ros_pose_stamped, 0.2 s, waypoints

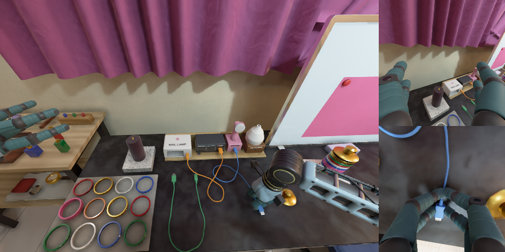R 362 -231 17, 3 1 -100, 34 -94 0, 0, tips 19 0 129, 19 8 130, -19 10 129, -19 -18 130. L 385 340 359, 88 -48 -7, -46 -87 16, 112, tips 19 66 131, 19 -66 131, -19 -66 131, -19 66 131. Base. Camera 136 3 557, 75 3 -66, 4 -100 0
right_pose: {position: {x: 0.3624, y: -0.2305, z: 0.0165}, orientation: {x: -0.985, y: -0.170, z: -0.014, w: 0.005}}
right_gripper: {position: 0.0000}
right_thumb: {thumb_x: 0.0186, thumb_y: -0.0003, thumb_z: 0.1286}
right_index: {index_x: 0.0186, index_y: 0.0085, index_z: 0.1300}
right_middle: {middle_x: -0.0186, middle_y: 0.0097, middle_z: 0.1294}
right_ring: {ring_x: -0.0186, ring_y: -0.0175, ring_z: 0.1297}
left_pose: {position: {x: 0.3849, y: 0.3396, z: 0.3595}, orientation: {x: 0.722, y: -0.122, z: 0.644, w: 0.222}}
left_gripper: {position: 0.1117}
left_thumb: {thumb_x: 0.0186, thumb_y: 0.0661, thumb_z: 0.1310}
left_index: {index_x: 0.0186, index_y: -0.0662, index_z: 0.1310}
left_middle: {middle_x: -0.0186, middle_y: -0.0662, middle_z: 0.1310}
left_ring: {ring_x: -0.0186, ring_y: 0.0662, ring_z: 0.1310}
base: {forward: 0.0000, left: 0.0000, turn_left: 0.000}

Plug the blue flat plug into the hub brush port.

right_pose: {position: {x: 0.3624, y: -0.2305, z: 0.0405}, orientation: {x: -0.984, y: -0.176, z: -0.017, w: 0.004}}
right_thumb: {thumb_x: 0.0186, thumb_y: 0.0282, thumb_z: 0.1051}
right_index: {index_x: 0.0186, index_y: -0.0342, index_z: 0.0894}
right_middle: {middle_x: -0.0186, middle_y: -0.0329, middle_z: 0.0917}
right_ring: {ring_x: -0.0186, ring_y: 0.0286, ring_z: 0.0941}
left_pose: {position: {x: 0.3851, y: 0.3402, z: 0.3589}, orientation: {x: 0.721, y: -0.122, z: 0.645, w: 0.222}}
base: {forward: 0.0005, left: 0.0002, turn_left: 0.000}
